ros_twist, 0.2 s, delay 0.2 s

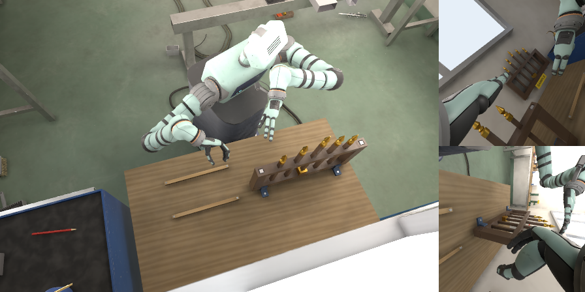R 408 -377 253, 69 -19 -70, 26 97 0, 34, tips 13 16 105, 18 62 105, 4 62 105. L 438 -172 324, 33 -34 -88, -61 64 -47, 24, tips 47 -87 62, 22 -120 82, 3 -128 85. Base. Camera 710 -614 1224, -33 26 -91, 60 80 1

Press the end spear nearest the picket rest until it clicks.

finished: true
